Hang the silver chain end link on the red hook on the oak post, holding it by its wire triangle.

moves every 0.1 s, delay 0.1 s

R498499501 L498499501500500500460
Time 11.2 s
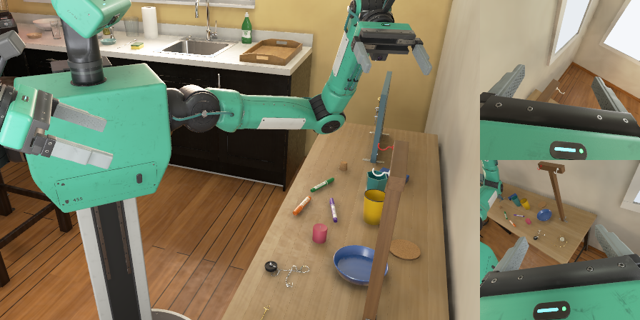C527 R449563393582549530533503406110e357615367 L572554457506537407401495491110e558615553

L495501499501499501460
L490503496504498504460
L484511495510497507462
L478522496517495510500
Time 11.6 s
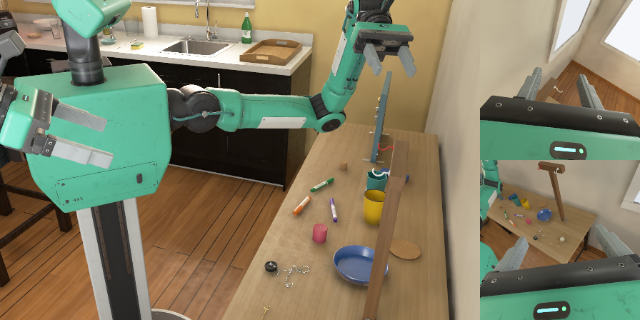C527 R449563393582549530533503406110e357615367 L570555456506540409401491489047e558614553

L473531501523493512500
L471536508527492513500
L470536515530491513500
L470534521532489512500
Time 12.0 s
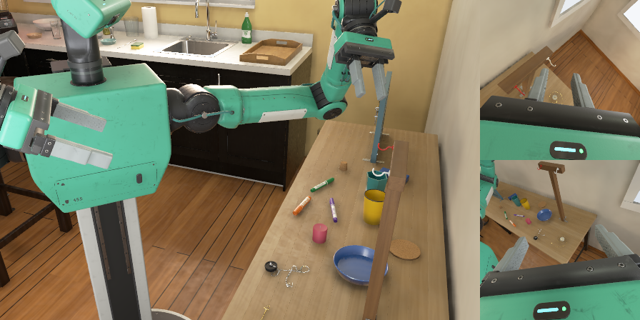C527 R448563393582549530533503406110e357615367 L560569457505570428406480474037e559604555

L469531524532488510500
L468530525531487509500
L468531526530486507500
L470533526527485506500
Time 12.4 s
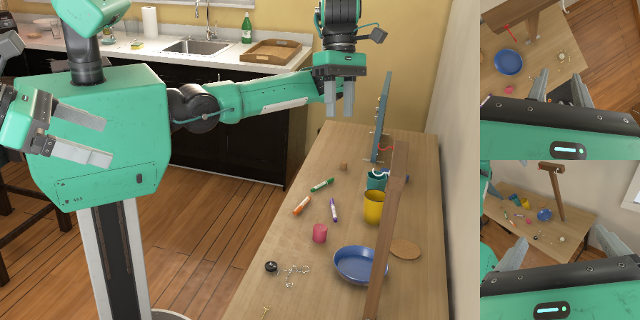C527 R448563393582549530533503406110e357615367 L547583467503594467416484448037e559592556

L476534522521485505500
L482533517515486503500e500502500
L486531512511488502500e499502503
L489527509508489501500e499502504
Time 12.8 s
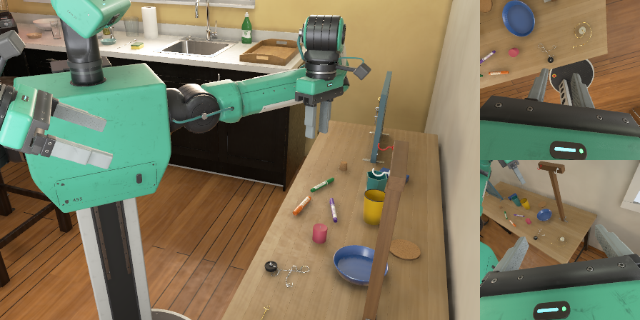C527 R449563393582549530533503406110e357615367 L539597475501600495430497429037e559589556

L493519504504492501500e501507502
L495514501501495500500e500503501
L496513500500495500500e496492509
L497513501500495500500e494486513
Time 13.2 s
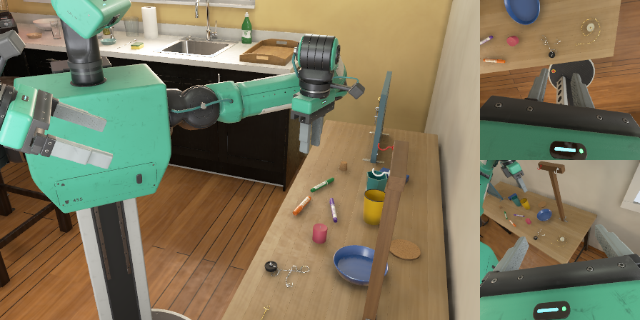C527 R449563393582549530533503406110e357615367 L537606476500600500438500421037e559592556

L497512502500494500500e494488513
L496513502500495500500e495490509
L496514501500495500500e495490507
L497523501500491500500e492485511
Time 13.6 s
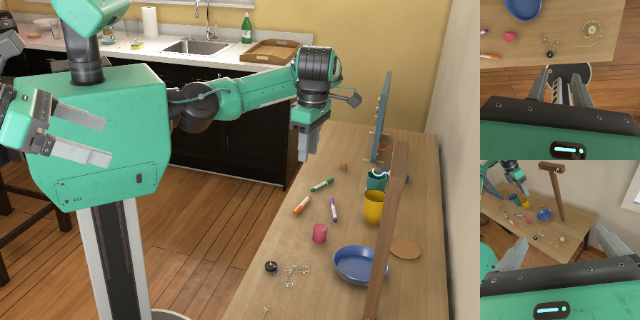C527 R448563393582549530533503406110e357615367 L536612476500600500445500416037e556586562

L496539502500485500500
L495551504500480500500
L496554505500478500500
L497555506500478500500
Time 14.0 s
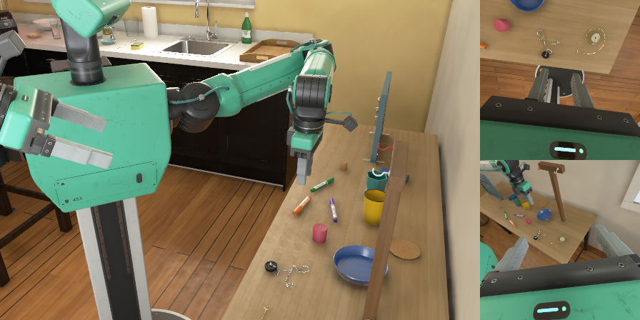C527 R448563393582549530533503406110e357615367 L535629477500600500466500406037e551578568

L499553506500479499500
L499549507500480499500
L499544507499482500500
L499534506499486500500
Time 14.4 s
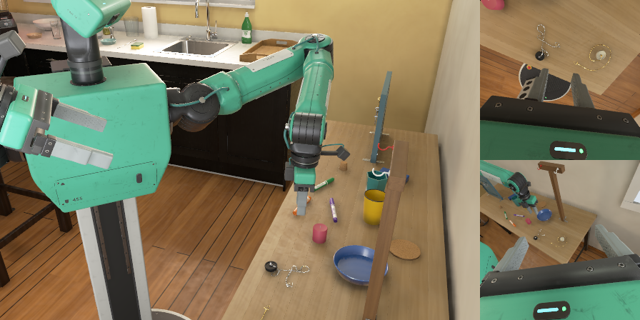C527 R449563393582549530533503406110e357615367 L535651479500600501495501400037e550574568

L499523504500491500500
L499512502500495499500
hold
hold
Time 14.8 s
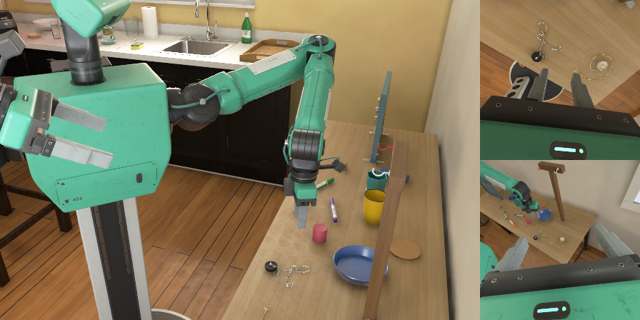C527 R449563393582549530533503406110e357615367 L535660480500600500508500400037e551575567

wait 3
L498498501
hold
L498498501
hold
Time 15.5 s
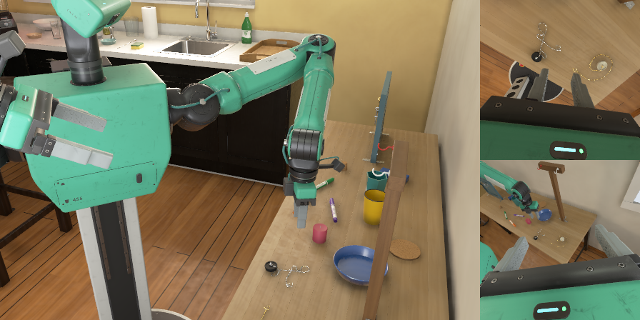C527 R449563393582549530533503406110e357615367 L535660481500600500507500400037e551574567

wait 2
R498502501e501504500 L499502500e501507500
R498507501e501509500 L499507500e501512500
R498513500e500514500 L498512501e501517500
R499517500e500519500 L499517501e501521500
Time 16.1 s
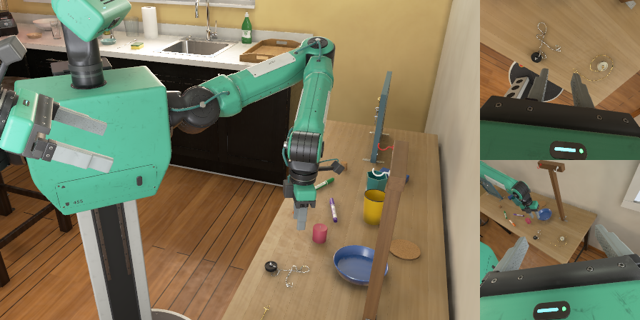C527 R448565393582549530533503406110e357616367 L535662481500600500507500400037e551576567

R498523501e500524501 L499522501e502525499
R498525501e499526501 L499525500e503524497
R498525501e498525501 L498525500e502524497
R498524500e499524500 L498524501e501525498
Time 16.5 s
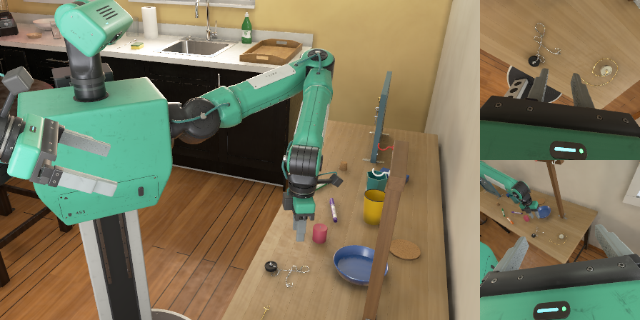C527 R449575393582549530533503406110e356626367 L535672481500600500507500400037e551585567

R498522501e501523500 L499521501e501525500
R498520501e501522500 L499520501e501524499
R499519501e501521500 L499519501e501523499
R499520501e500521500 L499520500e501523499
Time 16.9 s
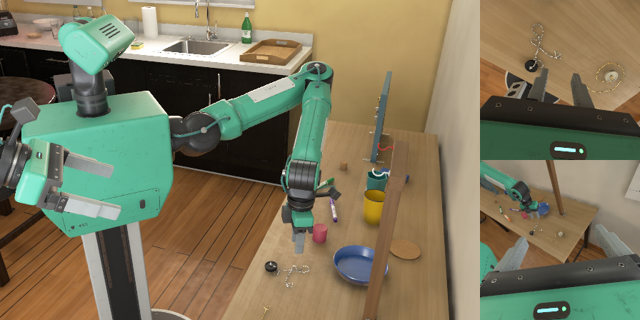C527 R448585393582549530533503406110e356635367 L535682481500600500507500400037e551595566

R498521501e500522500 L499521500e501524499
R498521500e500523500 L499521501e501525499
R498521500e500523500 L499520501e501523499
R498521501e501522500 L499520500e501523499
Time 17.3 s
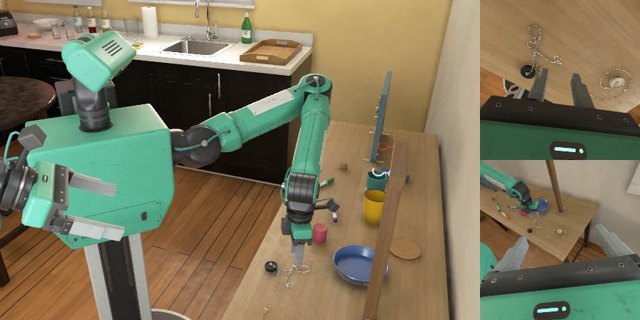C527 R449594393582549530533503406110e356644367 L535691481500600500507500400037e551604566

R498522501e501524500 L499522501e501525499
R499521501e501523500 L499521500e501525499
R499521501e501522500 L499521500e501524499
R498521501e500523500 L499521501e501525499
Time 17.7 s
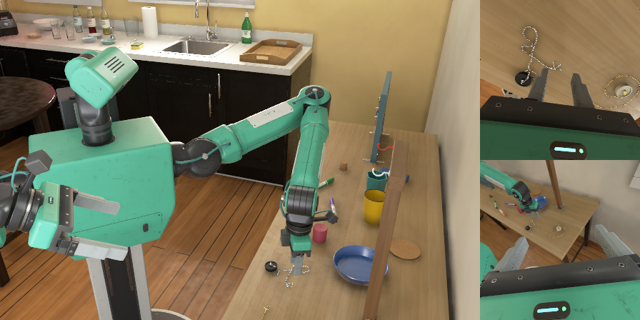C527 R449603393582549530533503406110e356654367 L535700481500600500507500400037e551613566

R498521500e500522500 L499520501e501524500
R498518500e501520500 L498518500e501522500
R499514501e502517499 L498515501e500521500
R499509501e502512499 L499509501e499515501
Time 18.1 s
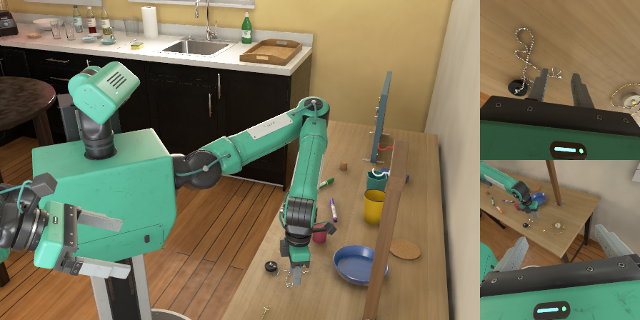C527 R448612393582549530533503406110e356663367 L535709481500600500507500400037e551622566

hold
hold
hold
hold
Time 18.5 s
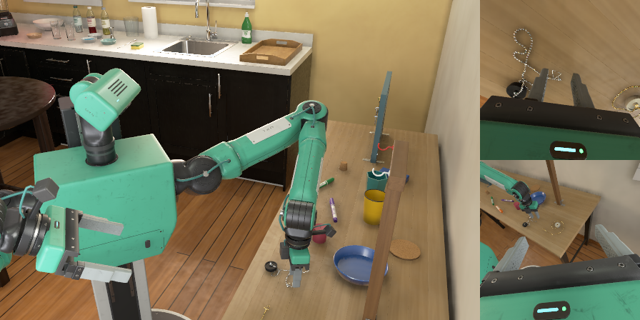C527 R449613393582549530533503406110e357665367 L535710481500600500507500400037e551626567

L499500500
L499500500
L499502500
L499504500499500500500
L499505499
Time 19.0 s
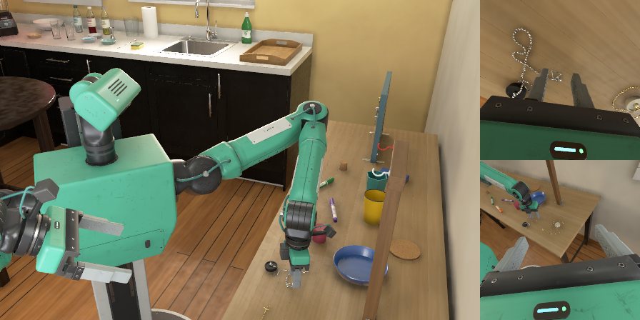C527 R449613393582549530533503406110e357665367 L535711481500600500507500400037e551626567

L499505499499500500500
L499505500499500500500
L499505500
L499505500
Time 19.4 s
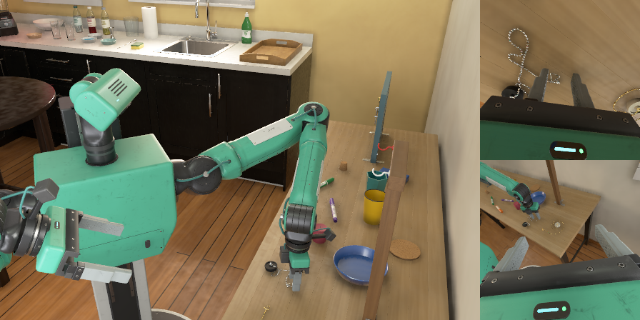C527 R449613393582549530533503406110e357665367 L535714480500600499507499400037e551627566

L499505501
L499504501
L499503500
L499502500
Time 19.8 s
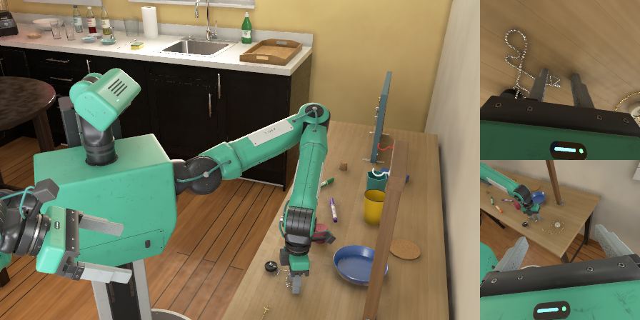C527 R449613393582549530533503406110e357665367 L535716480500600499507499400037e552627566

L499499500
hold
hold
hold
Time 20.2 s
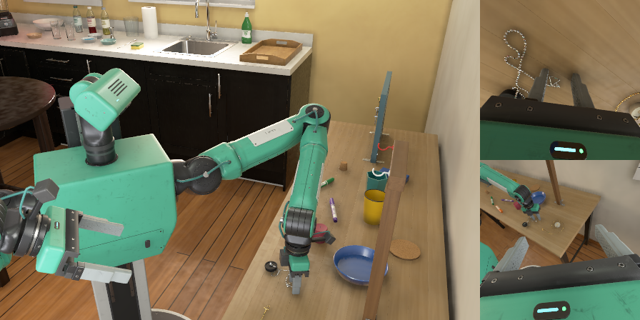C527 R449614393582549530533503406110e357666367 L535716480500600499507499400037e552628565

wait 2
L500499498
L502500496
L504500493
L505500492
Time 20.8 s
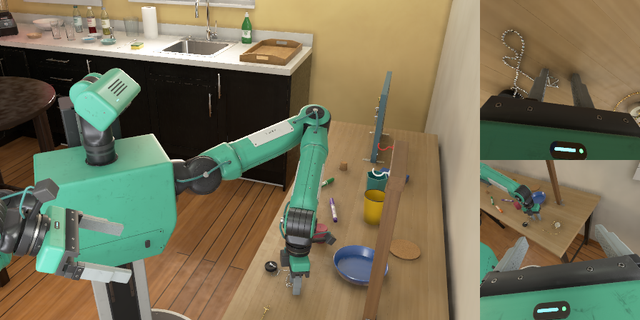C527 R449613393582549530533503406110e357665367 L535716479500600499507499400038e553629565

L504500491
L502499492
L501499497
L498499504
